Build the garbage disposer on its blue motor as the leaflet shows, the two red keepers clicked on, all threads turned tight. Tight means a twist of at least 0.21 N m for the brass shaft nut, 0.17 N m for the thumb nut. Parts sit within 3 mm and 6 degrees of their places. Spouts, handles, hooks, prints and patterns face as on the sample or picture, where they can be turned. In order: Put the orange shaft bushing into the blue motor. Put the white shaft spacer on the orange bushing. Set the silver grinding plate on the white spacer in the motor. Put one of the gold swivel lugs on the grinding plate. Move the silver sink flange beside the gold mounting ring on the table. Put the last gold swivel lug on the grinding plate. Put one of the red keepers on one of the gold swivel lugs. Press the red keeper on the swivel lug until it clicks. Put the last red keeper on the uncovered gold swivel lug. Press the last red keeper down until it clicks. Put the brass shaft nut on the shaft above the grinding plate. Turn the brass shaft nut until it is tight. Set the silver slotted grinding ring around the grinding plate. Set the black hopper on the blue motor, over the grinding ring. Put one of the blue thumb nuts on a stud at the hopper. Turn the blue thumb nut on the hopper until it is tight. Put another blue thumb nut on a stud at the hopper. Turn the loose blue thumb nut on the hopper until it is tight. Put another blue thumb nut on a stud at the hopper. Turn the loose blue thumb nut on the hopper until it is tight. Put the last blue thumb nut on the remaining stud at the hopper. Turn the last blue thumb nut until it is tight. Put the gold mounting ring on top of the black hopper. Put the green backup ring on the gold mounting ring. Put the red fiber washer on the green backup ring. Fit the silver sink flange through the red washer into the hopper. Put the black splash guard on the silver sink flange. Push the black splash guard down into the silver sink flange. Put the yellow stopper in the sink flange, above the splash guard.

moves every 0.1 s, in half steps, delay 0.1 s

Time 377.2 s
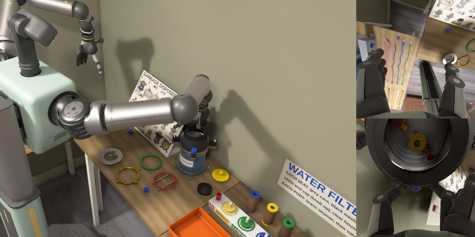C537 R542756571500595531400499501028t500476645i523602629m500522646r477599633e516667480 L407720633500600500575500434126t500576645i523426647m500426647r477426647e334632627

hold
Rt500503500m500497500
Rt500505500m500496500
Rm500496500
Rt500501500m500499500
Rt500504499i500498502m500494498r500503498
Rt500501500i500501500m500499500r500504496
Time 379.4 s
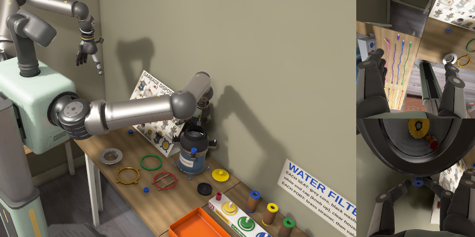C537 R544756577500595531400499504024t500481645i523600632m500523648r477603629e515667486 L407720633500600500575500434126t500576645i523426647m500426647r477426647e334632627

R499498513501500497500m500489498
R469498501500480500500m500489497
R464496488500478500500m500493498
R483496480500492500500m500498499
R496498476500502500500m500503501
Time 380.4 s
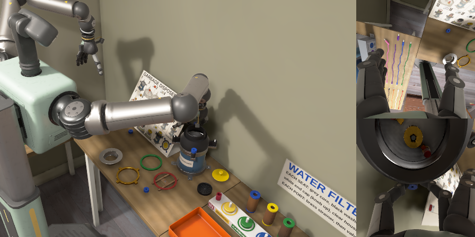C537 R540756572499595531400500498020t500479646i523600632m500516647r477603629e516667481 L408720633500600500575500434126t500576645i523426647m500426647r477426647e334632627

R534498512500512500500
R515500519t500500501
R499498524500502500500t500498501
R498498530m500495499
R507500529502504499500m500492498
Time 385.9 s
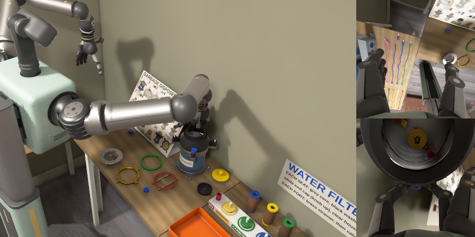C537 R544756572501595531400500503015t500484644i523600632m500517646r477603629e516667481 L407720633500600500575500434126t500576645i523426647m500426647r477426647e334632627

R499498524t500498501m500498500
R500498529t500497501m500495499
R506498527502502499500m500492499
R512500523502506499500m500490498
R499498513502500499500m500489498
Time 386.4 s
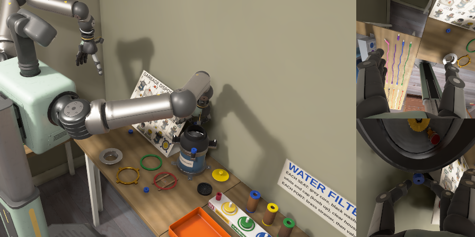C537 R545756578501595531400499505022t500483644i523600632m500523648r477603629e515667488 L407720634500600500575500434126t500576645i523426647m500426647r477426647e334632627

R471498502502482499500m500489498
R465496489502478499500m500491498
R483496480500492500500m500498499
R497498473m500503500
R497500469m500505501
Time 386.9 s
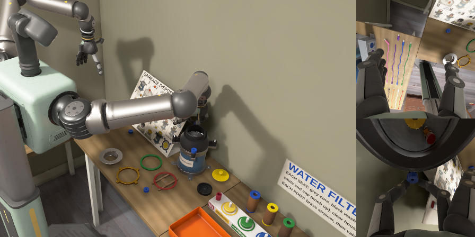C537 R541756578499595532400500496016t500478646i523600632m500512646r477603629e515667487 L407720634500600500575500434126t500576645i523426647m500426647r477426647e334632627

R490500466t500505499m500504501
R482500469t500507498
R494500480500506500500t500508498m500501500
R525500498500512500500t500508498e499498517
R534500512500514500500
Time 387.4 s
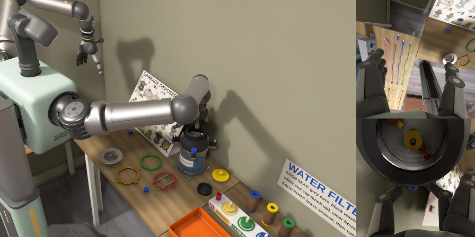C537 R541756571500595532400500500018t500482645i523600631m500517647r477603629e516668480 L407720633500600500575500434126t500576645i523426647m500426647r477426647e334632627

R515498519t500501500
R499498524t500498501m500497500
R498498530m500494499
R506498527500502500500m500491498
R512498523500506500500t500499500m500489498
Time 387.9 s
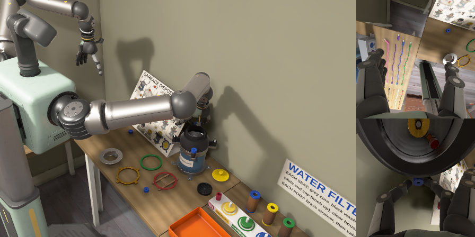C537 R544757577501595531400499504023t500483645i523600631m500523648r477603629e515667486 L407720633500600500575500434126t500576645i523426647m500426647r477426647e334632627

R499498513499500498500m500489497
R469498501501482497500m500489497
R465498489502478499500m500491497
R483496480500492500500m500499500
R496498476500502500500m500503501
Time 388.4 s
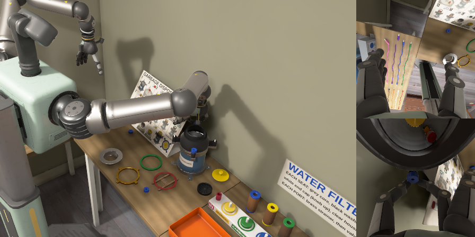C537 R541756578499595531400500496015t500479646i523600631m500511645r477603629e515667487 L407720633500600500575500434126t500576645i523426647m500426647r477426647e334632627

R497500469m500505502
R490500466t500505498m500504501
R482500469t500507498
R481498479t500508498m500501500
R487498491t500509498
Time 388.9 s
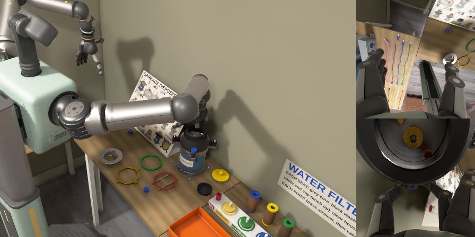C537 R540757572499595532400500497021t500478646i523600631m500517647r477603629e516667481 L408720633500600500575500434126t500576645i523426647m500426647r477426647e334632627

Rt500508498
hold
Rt500504498
R509498503500504500500
R531498508500512500500t500502499
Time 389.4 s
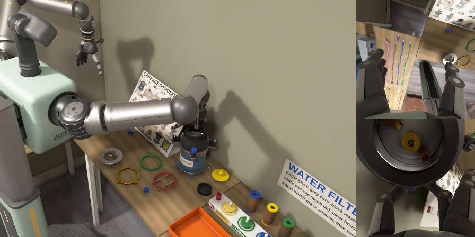C537 R540757571499595531400500498015t500484644i523600631m500517647r477603629e516667480 L408720633500600500575500434126t500576645i523426647m500426647r477426647e334632627

R535498513500512500500i500504496
R514500517t500498501
R499498524t500496501m500497499
R500498529502502499500m500494499
R506500527502504499500t500497501m500492498
